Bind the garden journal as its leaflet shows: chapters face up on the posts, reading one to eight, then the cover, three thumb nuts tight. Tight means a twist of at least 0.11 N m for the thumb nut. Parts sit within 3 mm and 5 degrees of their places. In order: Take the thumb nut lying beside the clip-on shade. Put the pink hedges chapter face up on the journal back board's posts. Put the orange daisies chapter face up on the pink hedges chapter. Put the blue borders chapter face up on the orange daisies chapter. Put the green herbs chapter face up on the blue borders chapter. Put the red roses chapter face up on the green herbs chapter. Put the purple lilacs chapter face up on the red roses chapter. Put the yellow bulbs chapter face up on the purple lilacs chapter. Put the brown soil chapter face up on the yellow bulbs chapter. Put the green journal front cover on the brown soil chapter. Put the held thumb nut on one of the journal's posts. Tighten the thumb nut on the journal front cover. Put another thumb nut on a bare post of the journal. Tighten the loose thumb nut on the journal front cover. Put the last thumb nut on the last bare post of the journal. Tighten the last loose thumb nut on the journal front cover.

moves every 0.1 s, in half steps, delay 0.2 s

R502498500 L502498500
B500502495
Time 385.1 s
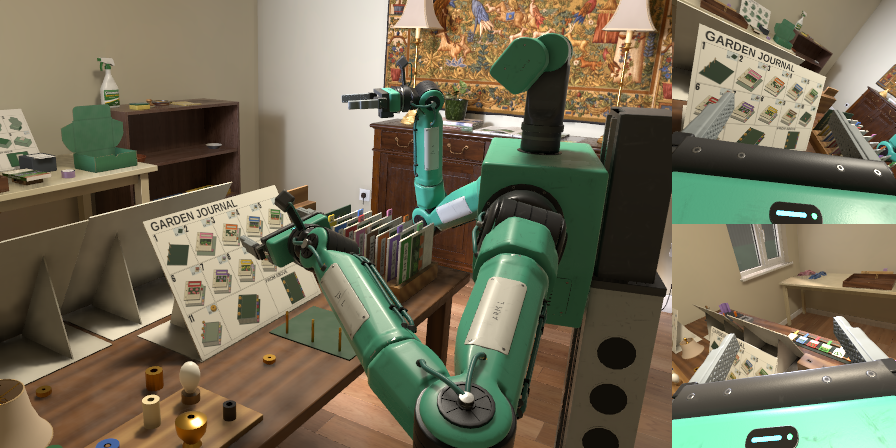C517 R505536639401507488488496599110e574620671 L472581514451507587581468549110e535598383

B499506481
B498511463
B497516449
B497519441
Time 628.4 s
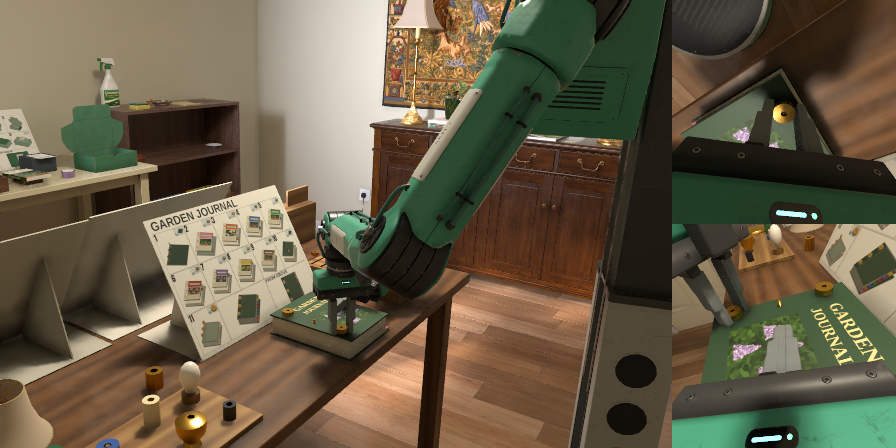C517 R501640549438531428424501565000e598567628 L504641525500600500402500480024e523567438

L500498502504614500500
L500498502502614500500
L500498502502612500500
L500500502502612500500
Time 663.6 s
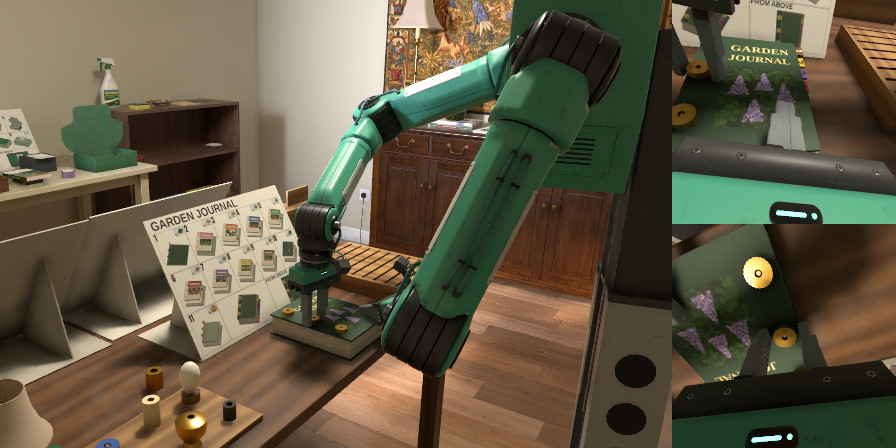C517 R491641536499600500440500420033e526544611 L515639548431538561566500575000e531591430

R500500502500392500500
R500500500500392500500
R500498500500394500500
R502498500500392500500
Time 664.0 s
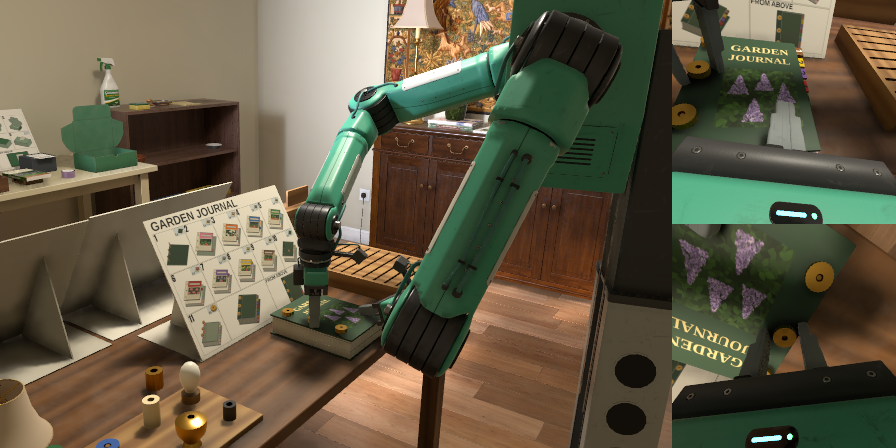C517 R491641536499600500517500401033e523538609 L515639548431538561566500575000e531591430

R502500502500400500500
R502500502500438500500
R500498500500476500500
hold
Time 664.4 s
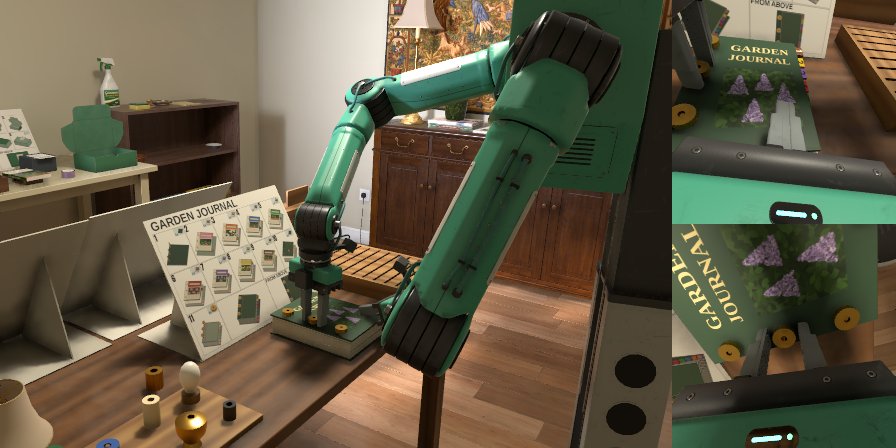C517 R491641536500600500579500439033e520534607 L515639548431538561566500575000e531591430

R500500502500500500484
hold
hold
hold
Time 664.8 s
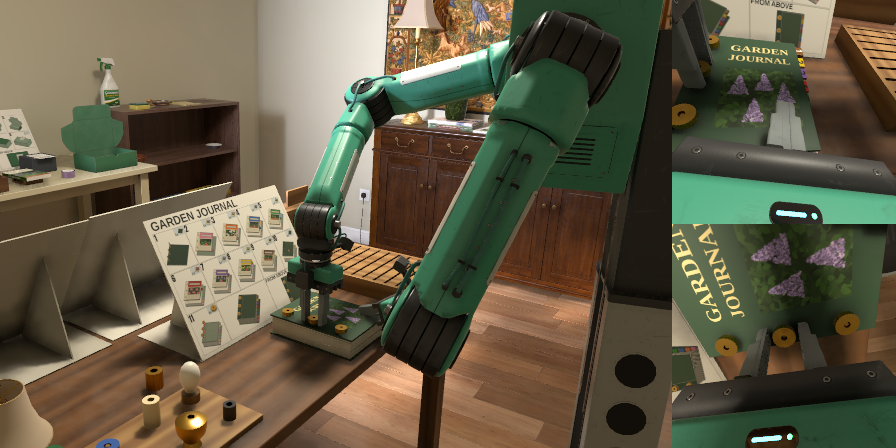C517 R491641536500600500582500443025e520533607 L515639548431538561566500575000e531591430

R500500500500508500500
R500500500500546500492
R500500500500586500500e506512504
R500500500500604500500
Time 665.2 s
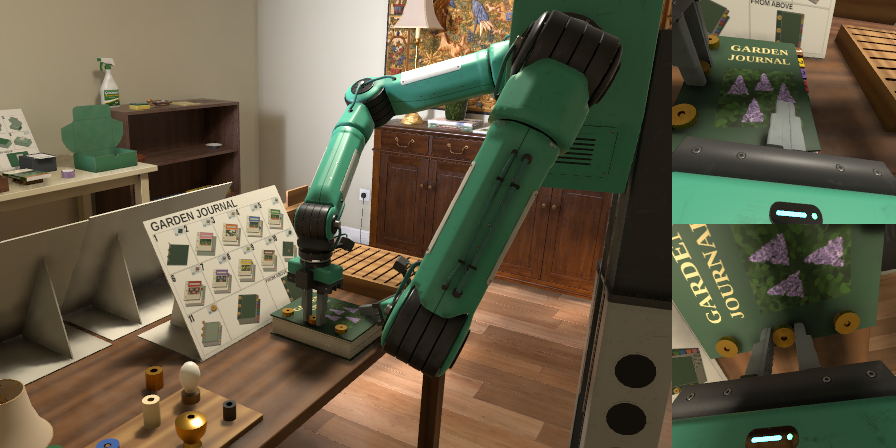C517 R491641536500600500578500437024e520533607 L515639548431538561566500575000e531591430

R500500500500608500500
R500500502500608500500
R500500502500608500500
R500500502500606500500
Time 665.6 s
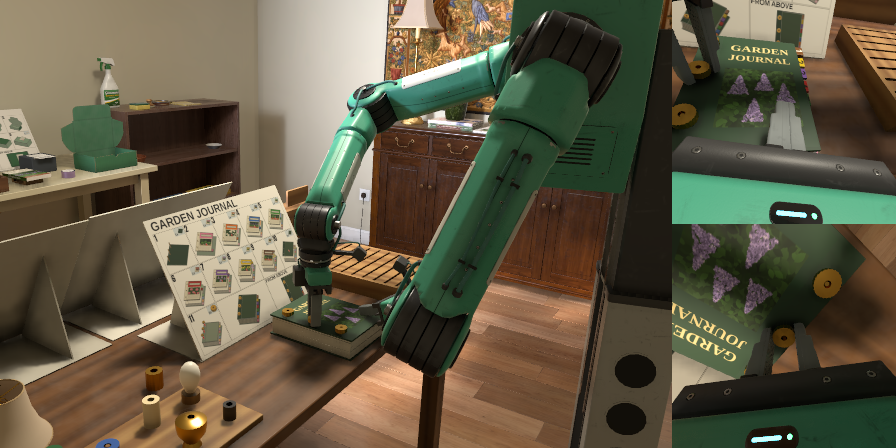C517 R491641536499600500522500402024e522537609 L515639548431538561566500575000e531591430

R500500502500606500500
R500500502500608500500
R500500502500608500500
R500500502498608500500
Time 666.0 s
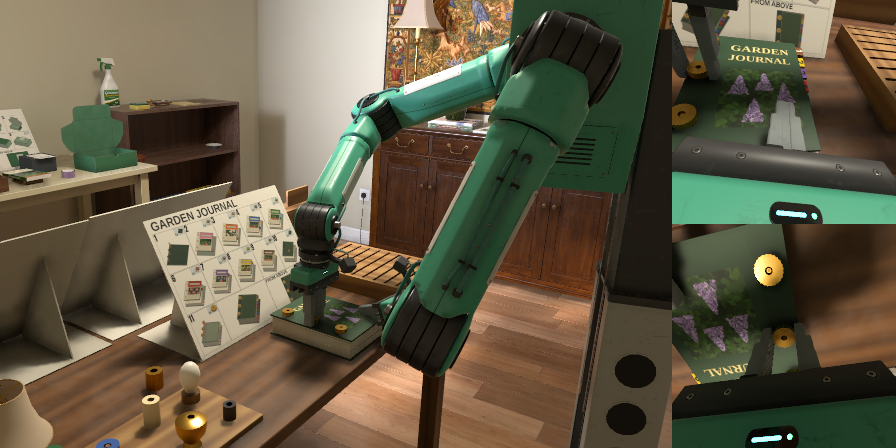C517 R491641536500600501436500423024e525542610 L515639548431538561566500575000e532591430

R500498502500608500500
R500498502500608500500
R500498502500606500500e514524503
R502498502500606500500
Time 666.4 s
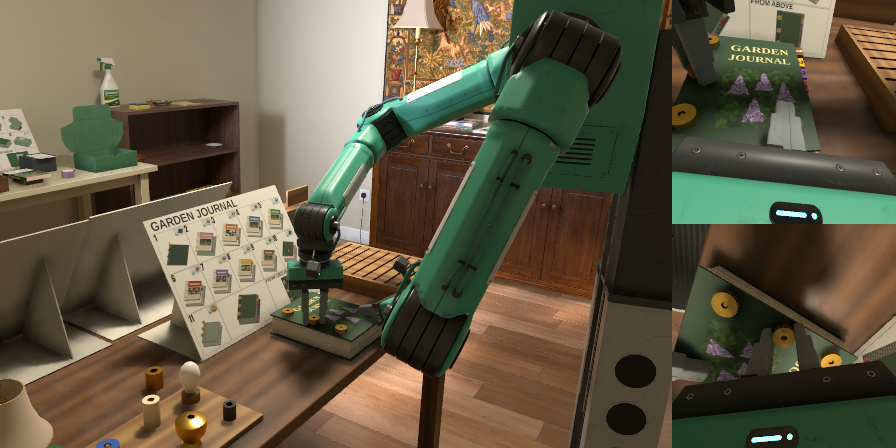C517 R491641536500600501400500494024e528548612 L515639548431538561566500575000e531591430

R502498502500608500500
R502498500500608500500
R502498500500606500500
R502498500500606498500
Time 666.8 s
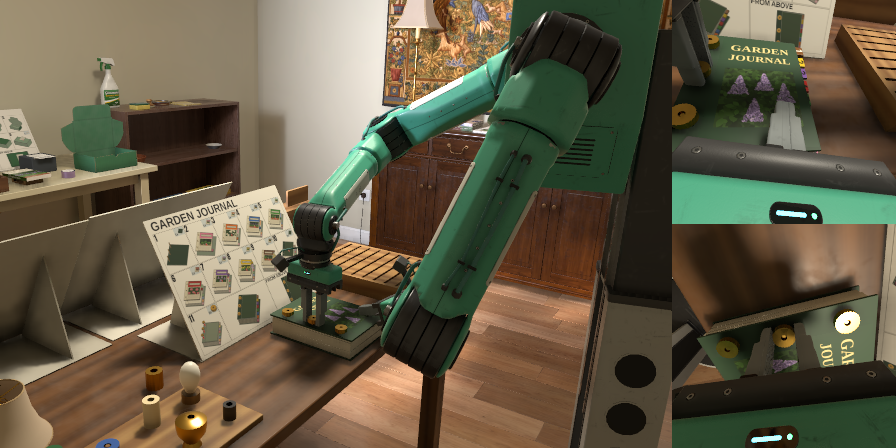C517 R491641536500600500427500569024e532554613 L515639548431538561566499575000e531591430

R502498500500608498500
R502498500500608500500
R502498500500606500500
R502498500500608500500
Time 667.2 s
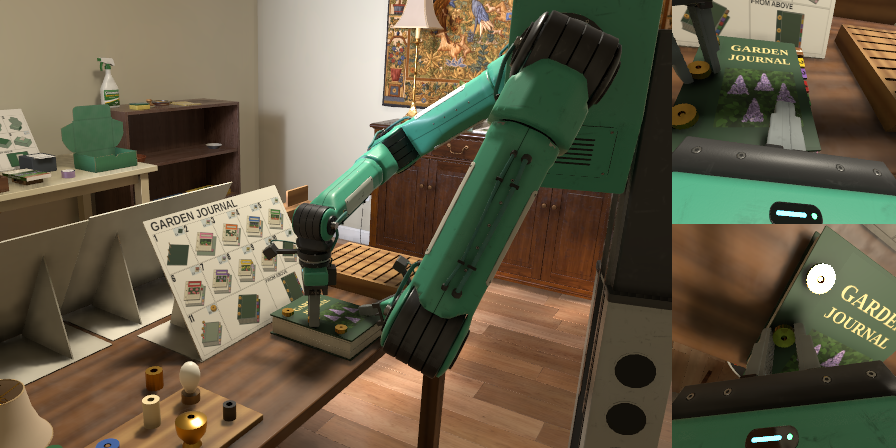C517 R491641536501600500499500600024e537562613 L515639548431538561566500575000e531591430

R502498500498608500500
R500498498498608500500
R500498498500608500500
R500498498500606500500e523530484
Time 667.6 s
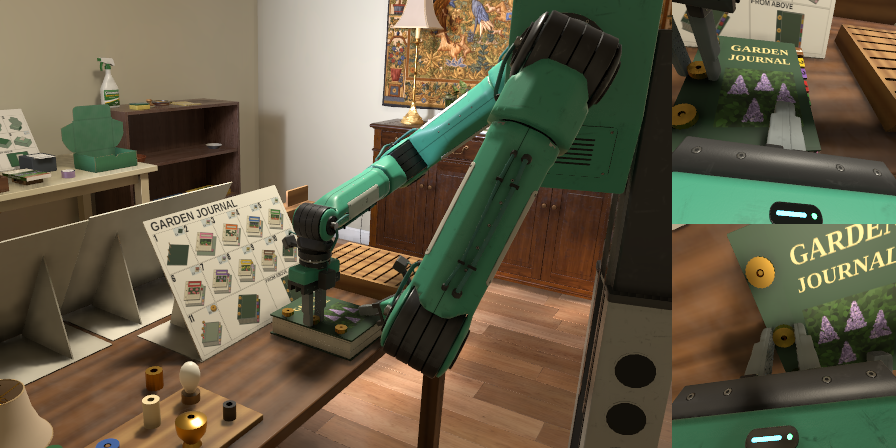C517 R491641536500600500573500569024e543569611 L515639548431538561566500575000e531591430

R500498498498606500500
R500498498498608500500
R500496498500600500500
R500496498500560500500
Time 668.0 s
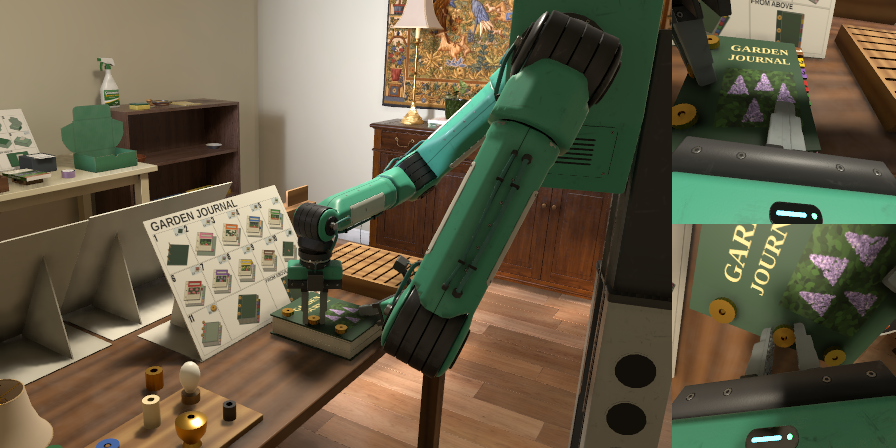C517 R491641537500600500600500495024e549577608 L515639548431538561566500575000e531591430

R498496498498522500500
hold
hold
R500500500500500500500
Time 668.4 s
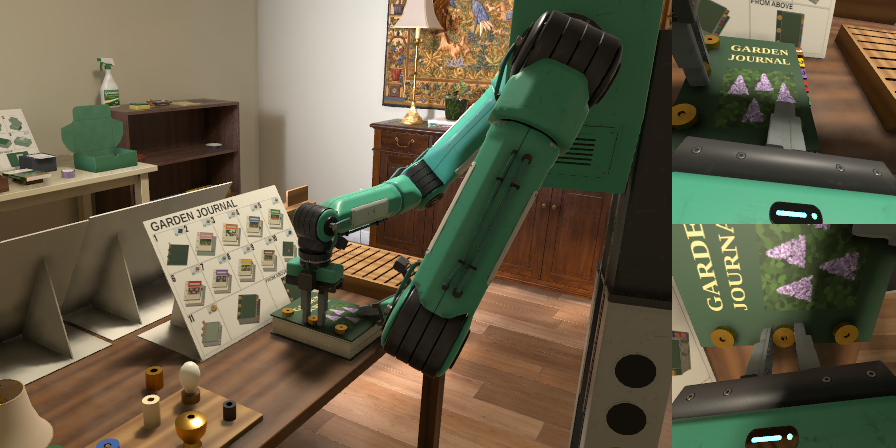C517 R491641537500600500591500458024e554581605 L515639548431538561566500575000e531591430

hold
hold
hold
R500500500500500500500
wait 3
R500500500500500500515
R500500500500500500509
hold
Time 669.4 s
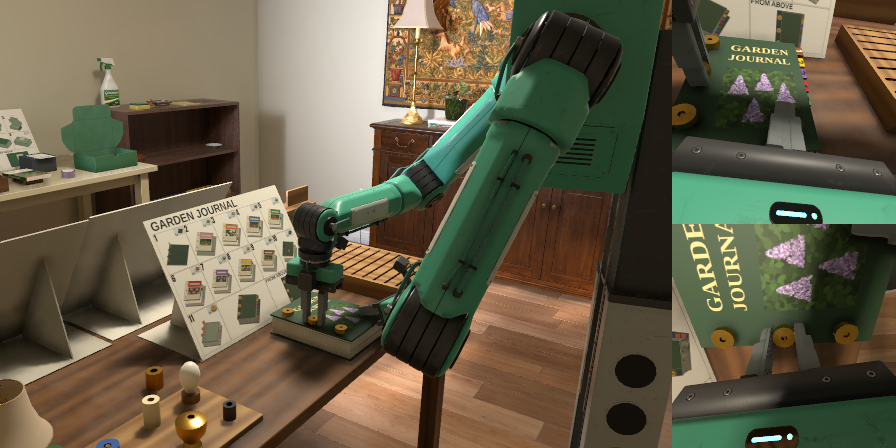C517 R491641537500600500590500457026e554581605 L515639548431538561566500575000e531591430

hold
R502498502500488500500
R500498500498448500500
R500498498498410502500
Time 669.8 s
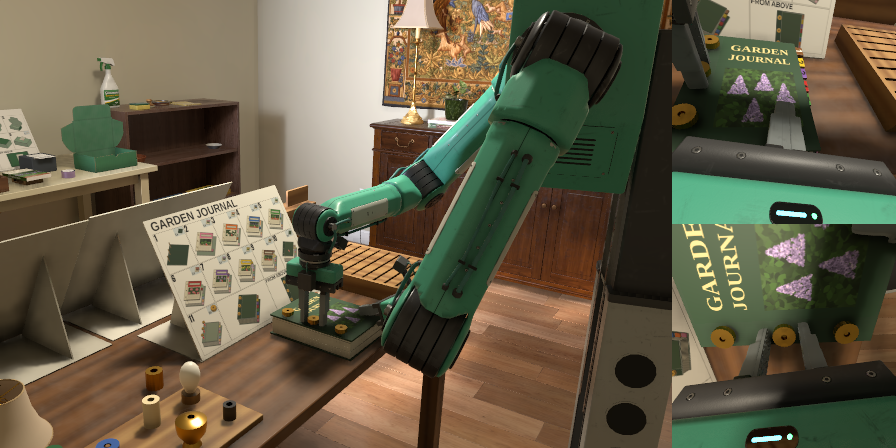C517 R491641536500600500591500458033e554581605 L515639548431538561566500575000e531591430

R500498500500396502500
R500498500500392500500
R500498500500392500500
R500500502500394500500
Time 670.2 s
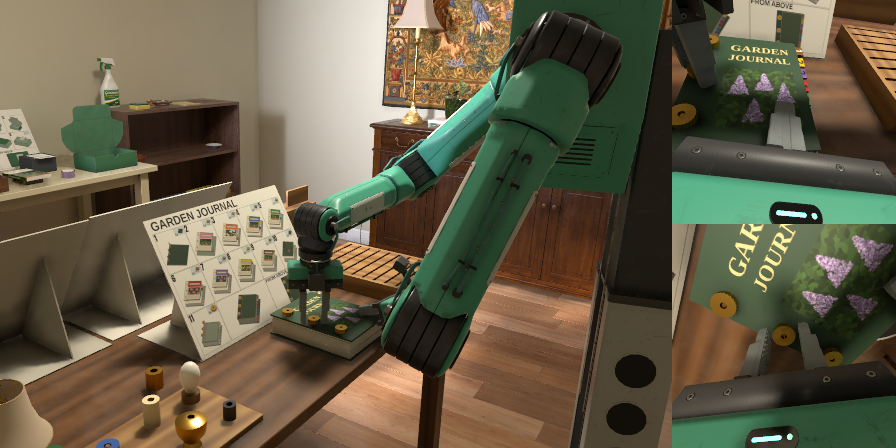C517 R491641536500600500597500522033e549576608 L515639548431538561566500575000e531591430

R500500502500394500500
R502500502500394500500
R502498502500394500500
R502498502500392500500
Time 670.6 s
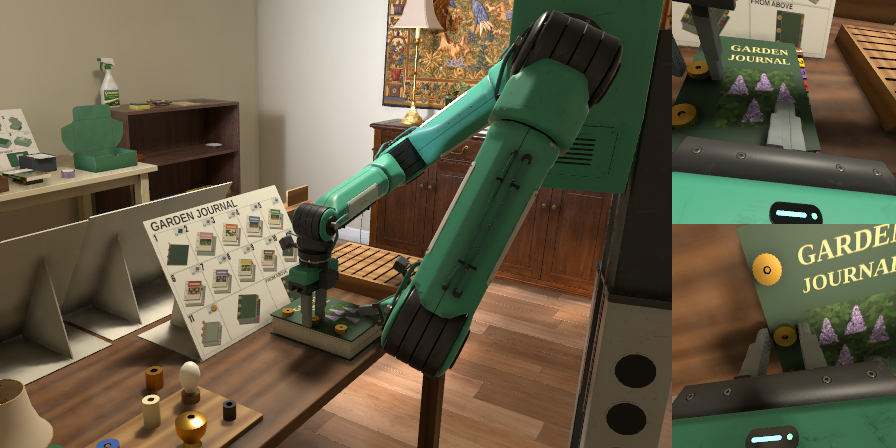C517 R491641536500600500551500586033e542568611 L515639548431538561566500575000e531591430

R500500500498392500500
R500500500498392500500
R500498502500392500500
R500498500500392500500
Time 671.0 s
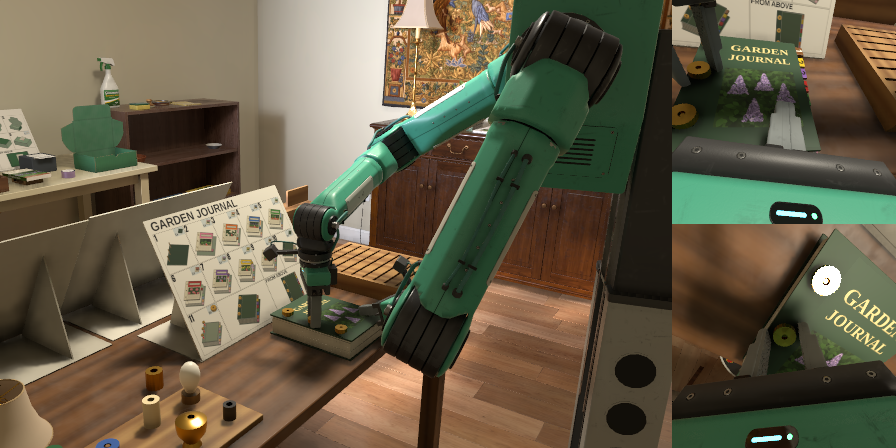C517 R491641536500600500482500598033e537561613 L515639548431538561566500575000e531591430

R500500500500394500500
R500500500498394500500
R502498502498392500500
R502498502500392500500
